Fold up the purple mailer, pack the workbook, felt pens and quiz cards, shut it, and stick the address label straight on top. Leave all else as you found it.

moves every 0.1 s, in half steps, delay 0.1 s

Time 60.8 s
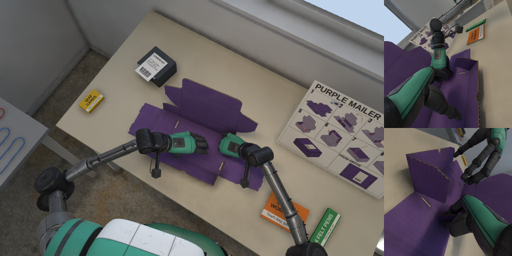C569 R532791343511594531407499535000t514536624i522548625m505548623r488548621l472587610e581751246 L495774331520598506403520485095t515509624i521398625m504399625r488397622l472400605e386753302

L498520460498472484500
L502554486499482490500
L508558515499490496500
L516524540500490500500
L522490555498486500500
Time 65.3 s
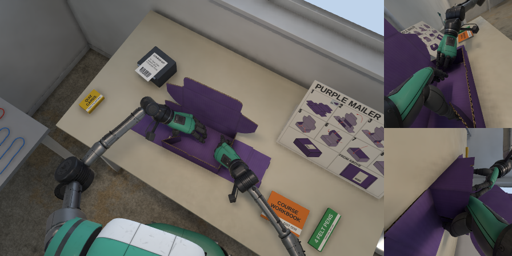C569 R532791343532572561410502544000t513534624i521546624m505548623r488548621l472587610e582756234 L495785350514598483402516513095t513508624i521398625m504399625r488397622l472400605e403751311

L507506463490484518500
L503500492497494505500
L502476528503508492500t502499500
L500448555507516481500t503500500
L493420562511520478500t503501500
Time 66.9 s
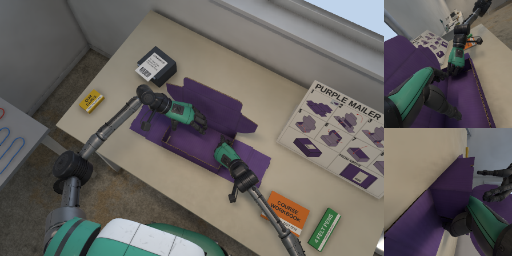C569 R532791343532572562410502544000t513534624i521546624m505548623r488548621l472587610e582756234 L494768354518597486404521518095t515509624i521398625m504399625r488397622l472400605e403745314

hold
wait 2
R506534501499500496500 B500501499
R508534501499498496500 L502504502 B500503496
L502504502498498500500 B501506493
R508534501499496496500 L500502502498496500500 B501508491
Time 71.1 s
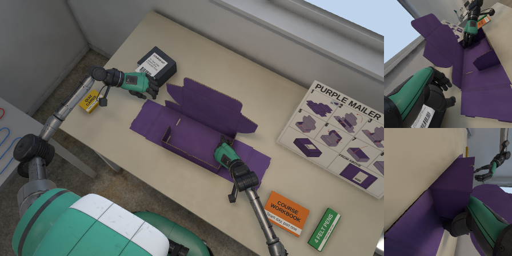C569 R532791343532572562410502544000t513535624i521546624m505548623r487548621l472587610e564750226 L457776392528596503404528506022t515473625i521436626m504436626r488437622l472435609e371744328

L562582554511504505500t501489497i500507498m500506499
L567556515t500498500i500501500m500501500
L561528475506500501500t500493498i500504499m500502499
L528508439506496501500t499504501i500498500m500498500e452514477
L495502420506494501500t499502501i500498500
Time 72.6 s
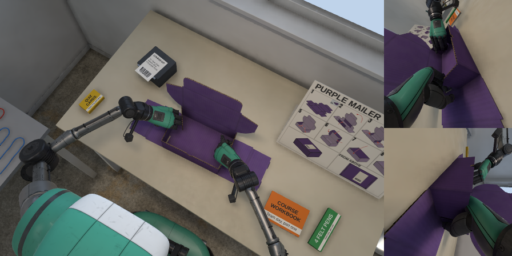C569 R532791343532572562410502544000t513535624i521546624m505548623r487548621l472587610e564750226 L476790367521595523406513531013t515467625i521439626m504439625r488438622l473437609e372750325

L546502514510526484500
L552504521512518486500
L537504517509510493500l499499500
L513500506502504498500
L485482492494498503500l498498500
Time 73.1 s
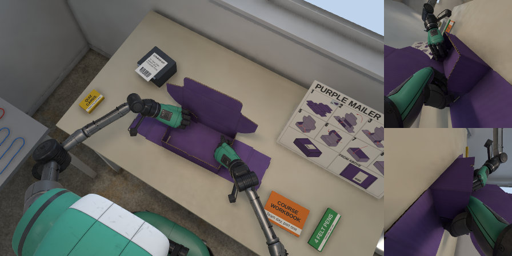C569 R532791343532572562410502544000t513535624i521546624m505548623r487548621l472587610e564750226 L486790370535590526415519548013t515467625i521439626m504439625r488438622l474438609e381754327

L465462481489494508500
L463442483491488509500
L472430490494486511500
L481422497496484513500e480456517
L484426498496486513500l500501500
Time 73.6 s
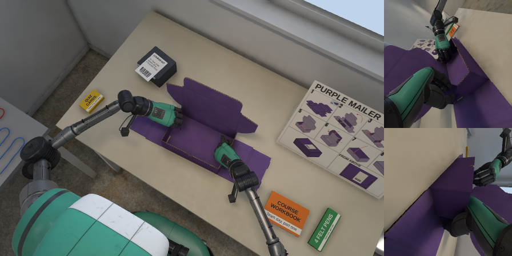C569 R532791343532572562410502544000t513535624i521546624m505548623r487548621l472587610e564750226 L478777366527593523410516540013t515467624i521439626m504439625r488438622l472436609e374749327

L490452501497490508500
L498482502499496504500
L503500504
hold
hold
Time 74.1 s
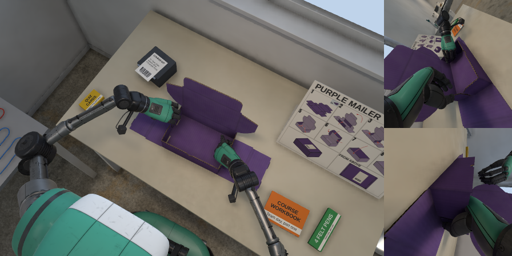C569 R532791343532572562410502544000t513535624i521546624m505548623r487548621l472587610e564750226 L476769365521595524407512535013t515467624i521439626m504439625r488438622l472437609e372743329

hold
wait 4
L484510512487492496500t500505500i500495500m500495500r500495500l500494500
L465518523477482491500t500511500i500489500m500489500r500491500l500490500
L452524529470478488500t500516500i500484500m500485500r500486500l500487500
R508536499 L454524529468478488500m500488500r500487500l500488500
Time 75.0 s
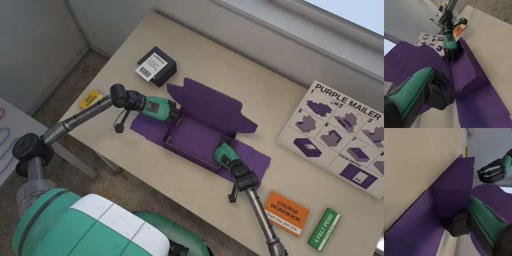C569 R532791343532572562410502544000t513535624i521546624m505548623r487548621l472587610e564750226 L472770367522596518406517529022t515472625i521435626m504434625r488434622l472432609e369743328

L454524529468478488500r500492500
L453524527468476488500
L453526527470476488500
L454526529470478488500
L454526529470478488500
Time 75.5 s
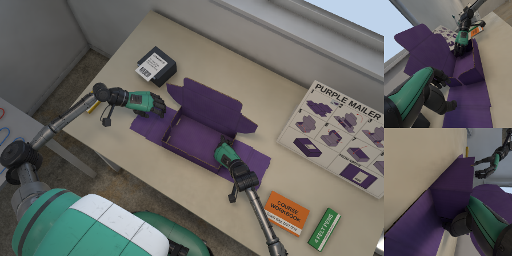C569 R532791343532572562410502544000t513535624i521546624m505548623r487548621l472587610e564750226 L460776372532595497405532503047t515484624i522423626m504422625r488422622l472420609e361744322

L453526527470478488500
L453526527468476488500
L453526527468478488500
L453526527468478490500e486500488
L453526525470478490500e486500488
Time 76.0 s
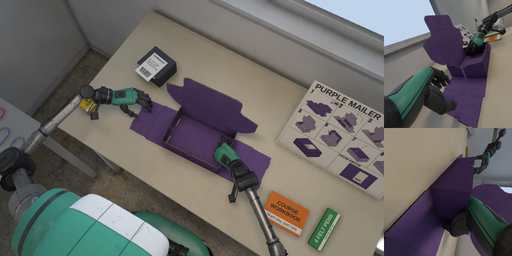C569 R532791343532572562410502544000t513535624i521546624m505548623r487548621l472587610e564750226 L448781377545587480412539474047t515484624i522423626m504422625r488422622l472420609e356745317

L453526525470476488500e488502488
R510534497500500498500 L453526525470478488500
R512530496505500505500 L453526525468478488500
R514524496510500517500 L457526524470480490500
R513518494513500522500 L472518516481486495500
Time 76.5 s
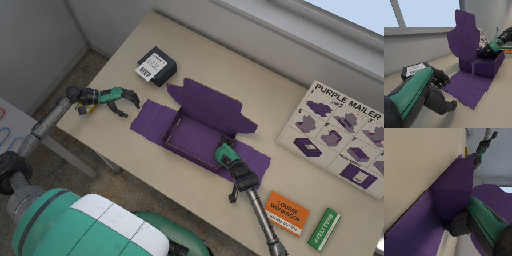C569 R532791343529572563410498544000t513535624i521546624m505548623r487548621l472587610e565749224 L434787383560574468425537445047t515484624i522423626m504422625r488422622l472420609e354747313

R515512494513500522500
R514512496510502515500
L502500500500500500500
L502500500
hold
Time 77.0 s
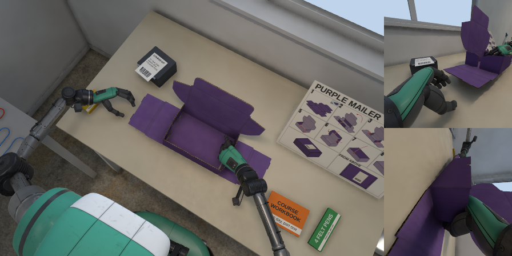C569 R533791343520571568412483544000t513535624i522546624m505549623r487550622l472587610e565748221 L432789384563571467428535440047t515484624i521423626m504422625r488422622l472420609e354747313

hold
hold
hold
L502498500
hold
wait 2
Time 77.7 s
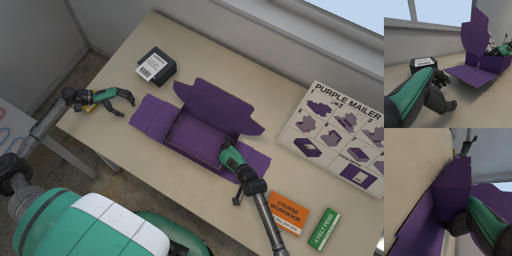C569 R533791343520571568412483544000t513535624i522546624m505549623r487550622l472587610e565748221 L432788384563571467428535440047t515484624i521423626m504422625r488422622l472420609e354747313

L530502486
R502514500502500498500 L559500473502504500500
R500516500499498492500 L568498470510512497500
R500518502494498487500 L557494478517518491500
R496522503491500483500 L550490481523524489500
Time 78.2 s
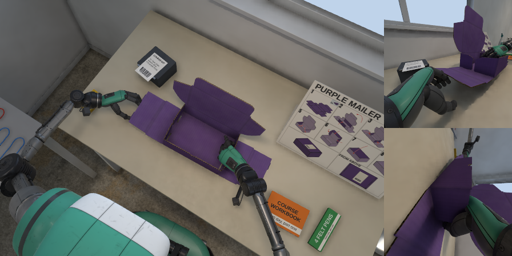C569 R533791343522571567411486544000t513535624i522546624m505548623r487549622l472587610e565748221 L442788380562571466426539445047t515484624i521423626m504422625r488422622l472420609e355748313

R496524503491500481500 L542484486525528490500
R496528503491500481500 L537470489527528494500i500499499e521502521
R496530503491500481500 L533454491530526498500
R496530503491500483500 L535440491530524500500
R498528502494500485500 L541436490530526500500i500498500
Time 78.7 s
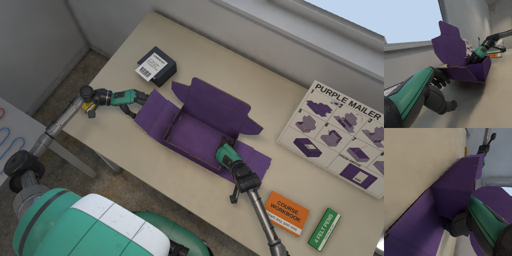C569 R533791343532571562410502544000t514534624i521546624m505547623r488547621l472587610e565749225 L452780376559575470419553474047t515484624i521423625m504422625r488422622l472420609e361751316

R498528502496500484500 L552446484530526500500
R498526500496500484500 L560458481530526500500
R498526500494500485500 L564472479528526500500
R498528502493500483500 L562480479528526498500
R498528502491500483500 L562490479528528498500
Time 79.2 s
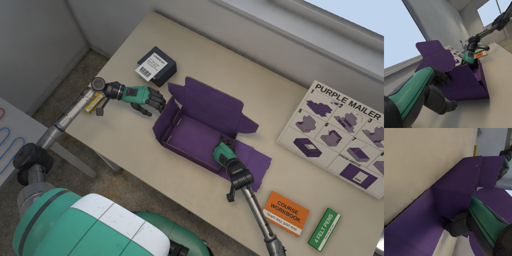C569 R532791343541570559411514544000t514534624i521546624m505546622r488546620l472587610e564750228 L465769372553582478417555508047t515484624i521422625m504422625r488422622l472420609e368750322

R498528500491500483500 L556496482526526498500i500499501e544500522
L537500491516518500500
L516502498i500499501
hold
Li500497500
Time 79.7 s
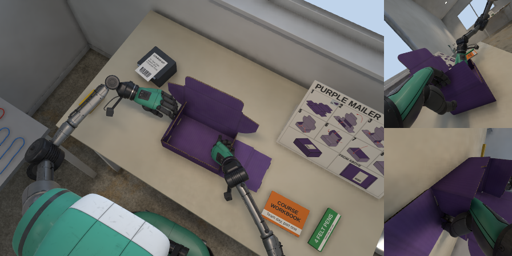C569 R532792343546568557413523543000t515532625i521545624m505545622r488546620l472587610e563751231 L473768368550585482420553529046t515484624i521423626m504422625r488422622l472420609e376751327

Li500497500
L510504503504506497500
L522508501509518495500i501496500
L530510500511520494500
L528514496508512497500
L523516495i500495500
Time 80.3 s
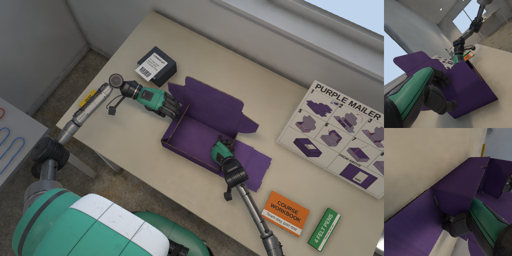C569 R532792343546568557413523543000t515532625i521545624m505545621r488546620l472587610e563751231 L476769368552584482425554538046t515484624i521424625m504422625r488422622l472420609e381752328

L519520493i500494500
L518520495
L512520496i500495501
L508520499500500502500
L506518501501500504500
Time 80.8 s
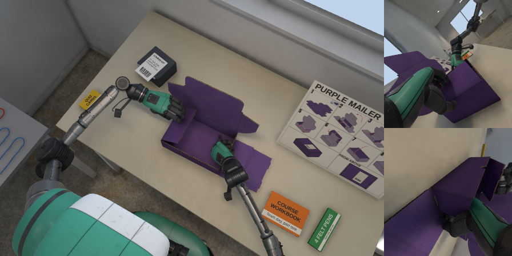C569 R532792343546568557413523543000t515532625i521545624m505545621r488546620l472587610e563751231 L480772366552584482426554540048t515484624i521420625m504422625r488422622l472420609e383753328

L510516501506500511500i499500500
L514510496513500522500
L515508494517500532500i499502500
L516508496517500534500i500502500
L516510496517500534500i501503500
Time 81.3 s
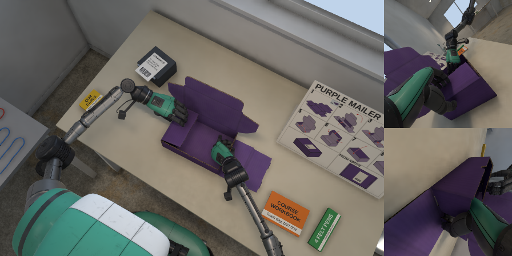C569 R532792343546568557413523543000t515532625i521545624m505545621r488546620l472587610e563751231 L482776365540591488420541543048t515484624i520419626m504423625r488422622l472420609e384751330

L514510498519500532500
L510508499514500526500
L504506501508500513500i500501500
hold
hold
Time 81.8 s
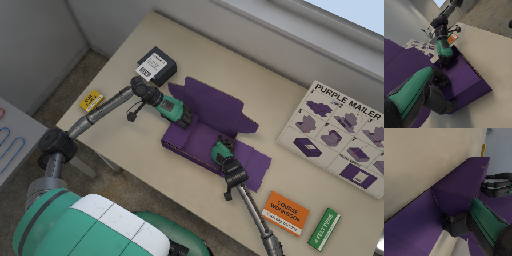C569 R532792343546568557413523543000t515532625i521545624m505545621r488546620l472587610e563751231 L483777365518598500413516547047t515484624i521422626m504422625r488422622l472420609e388747334

hold
L505518505504500514500t500497500i500504500m500502500r500503500l500503500e509488509
L507534507510500527500t500495500i500506500m500505500r500505500l500505500
L507546505515500532500r500505500
L503548504515500532500t500499500i500501500m500499500r500506500l500505500
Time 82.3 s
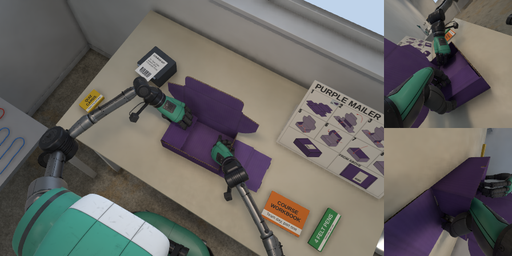C569 R532792343546568557413523543000t515532625i521545624m505545621r488546620l472587610e563751231 L483780365510599503412507548043t515482625i521424626m504424625r488424622l472423609e390745335

L501542504512500525500t501493499i500502499m501500500
L499530506508500515500
L497522507t501493499i500505500m500503500r500502500l500503500
L497520505t500495499i500504500r500502500
L497516505t500495499i500505500m500503500r500502500l500503500
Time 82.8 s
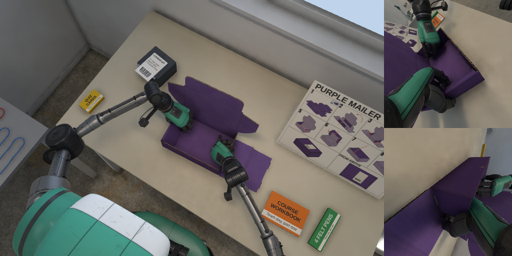C569 R532792343546568557413523543000t515532625i521545624m505545621r488546620l472587610e563751231 L483788366492599512413488547034t515476624i521428625m504426625r488430622l472428609e394744336

L497510505497500496500t500493499i500505499m500503500r500503500l500503500
L497504507497500494500t500493499i500505500m500503500
L497504507497500492500t500492498i500506499m500503499r500503500l500502500
L497504507497500494500t501491498i500508498m500504499r500503499l500502500
L495504507495498495500t501490498i499509498r500504499l500502500
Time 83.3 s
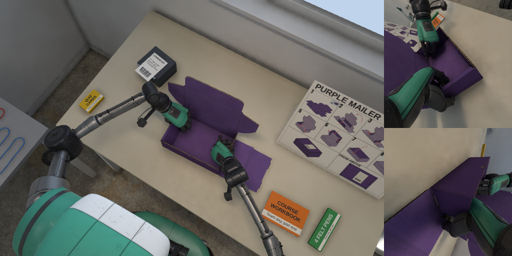C569 R532792343546568557413523543000t515532625i521545624m505545621r488546620l472587610e563751231 L482790366496599511413491548026t515472623i521431625m504430625r488432622l472432609e393745335

L495504507495500493500t501490498i499509498
L495504507495500493500t501489497i499510498m500504499r500504499l500501500
L493504507494500489500t501488497i500511497l500501500
L493504507492500487500t501488497i500512497m500505499r501505498
L493504507492500485500t501487497i500513497m500506499l500501500
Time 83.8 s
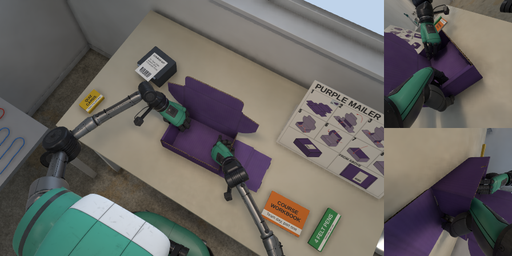C569 R532792343546568557413523543000t515532625i521545624m505545621r488546620l472587610e563751231 L481790367502600507412499548023t515469623i521431625m504431625r487433622l472434609e390746334

L493502509492498485500t501487496i500514496m500507498r501506498
L493502509490498485500t501486496i499515496m500507498l500501500
L493500507490500483500t502486496i499515496m500507498l500502500
L495500507489500481500t502486496i499515496m500507498r500505498
L497500507491500483500t502485495i500515495m501507497r500505498l500502500
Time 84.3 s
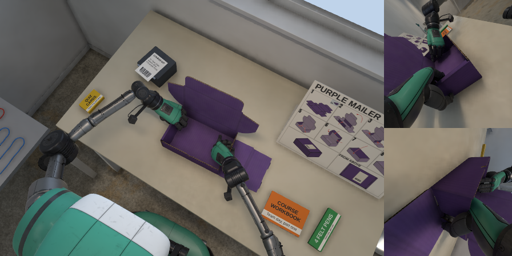C569 R532792343546568557413523543000t515532625i521545624m505545621r488546620l472587610e563751231 L480790367515599500413513547014t515464622i521436625m504435625r488435621l472435609e388749332

L499498506494500489500t502485495i500515495m501507498l500503499
Lt502484494r500501500
L504500501t502483494i499511496r500500501
Lt502482493i499512496m500504499
Li499513496
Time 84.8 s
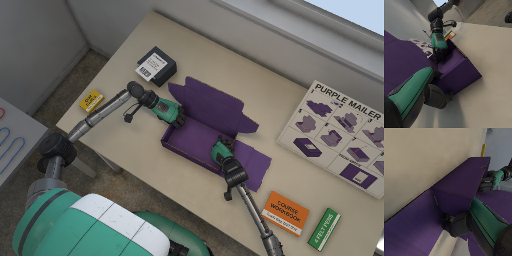C569 R532792343546568557413523543000t515532625i521545624m505545621r488546620l472587610e563751231 L479790368523597496414522547005t515461622i521442624m505440623r488438621l472437609e386750331

L504500499508498497500t502481492i499514495m500505498r500502500l501501500
L502498498521494493500t502480492m500506498
L501498494533494493500
L503498493540494494500r500502499
L503500493540494496500r500503499e454490486
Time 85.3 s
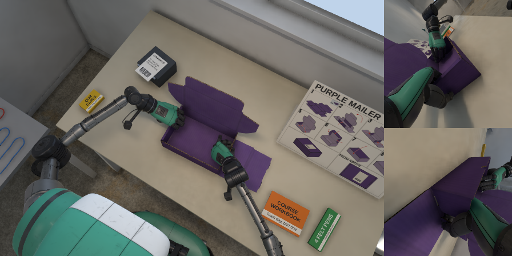C569 R532792343546568557413523543000t515532625i521545624m505545621r488546620l472587610e563751231 L479790367525596512413517547004t515461623i521442624m505441624r488439621l473437609e381751329

L503502493540494496500
L501502496540496494500
L501504496539498492500t502478491i500514495m500507497
L501508496541498490500
L501516496538498486500
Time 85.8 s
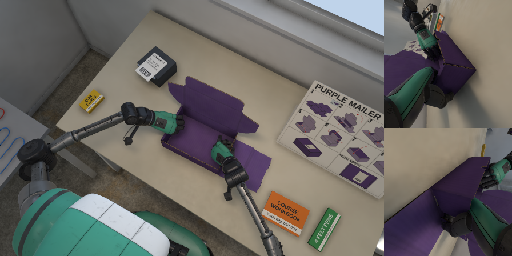C569 R532792343546568557413523543000t515532625i521545624m505545621r488546620l472587610e563751231 L479790367528585545412504547004t516462623i521444624m504442624r488441621l473438609e371749325

L499522496533500487500t501476490i498513495
L500532498519500491500
L500534500510500497500
L500536502t503474488m500505498r500501500
L500534502
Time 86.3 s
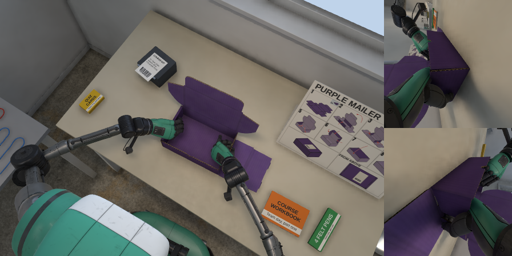C569 R532792343546568557413523543000t515532625i521545624m505545621r488546620l472587610e562751231 L480790366534573560412502547004t514463623i521444624m504443624r488441620l473438609e366750321

hold
hold
R502518500t503524491i498491496m500499500 L500528502
R502510500t501508498i499497499m500499500l500501500 L500524502
R502506502t500499500i501500500m500501500r500501500
Rt501498500i502501500r500502500 L500524502
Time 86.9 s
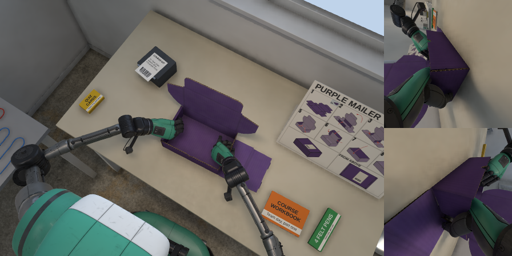C569 R532792343546569556413523543000t514533624i519546624m505545622r488546620l472587610e563751231 L480791366533573560411502547004t514462623i520444624m504443624r488442621l473438609e366750321

Rt500499500i501505501m500503500r500503500l500502499
R502508502500500498500t500499499i501502499m500503500r500503500l500503499
Rt500497499i502509501m500509501r500503499l500505498
R502504502500502500500t500492499i501521500m500515502r499519502l500510496
R504488501502506514500t500486499i501531499m500517502r499523502l501511495
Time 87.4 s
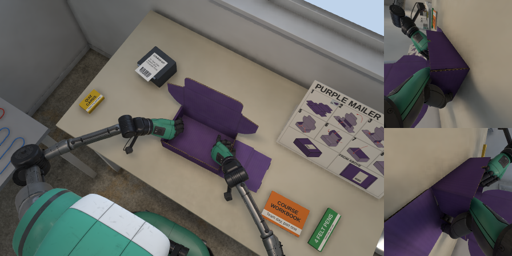C569 R532792343547568556413524543005t515528624i521546623m505549622r488549620l472591609e563751231 L480791366533573560412502547004t514462623i520444624m504443624r488441621l473438609e366750321

R504470501502508528500t500483500i502539499m499519503r500519502l500510495
R507458503503510536500t500491500i499532497m499514501r500515500l500506497
R508448503501512534500t500499500i499507501m499512501
R512434502490514532500t500504500i499494503l500502499
R516418500480512529500i500490504
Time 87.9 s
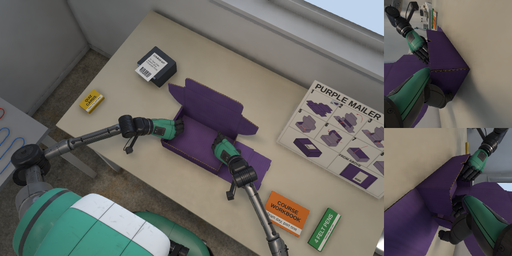C569 R532784343535576554413505549054t515512624i521588621m504574625r487576622l471604603e565748228 L480791366533573560412502547004t514462623i520444625m504442624r488441621l473438609e366750321

R520424495480512529500l501499500
R521442489484514531500l501498501
R529466480488516532500l500498501
R538484472490518532500l500497502
R549504465491520534500l500497502
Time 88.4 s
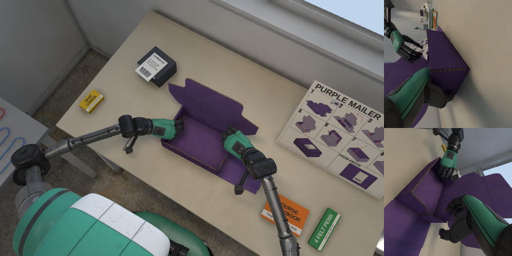C569 R536768339519590540420490559048t515516624i521578625m504578625r487578622l472603603e567743229 L480791366534573559412502547004t514462623i520444625m504442624r488441621l473438609e366750321

R559516461493520533500l500497502
R565528460493518533500l500497502e508484440
R567534458495518533500l500497502
R567536460493520533500l501496502
R563536461493520533500l500497501
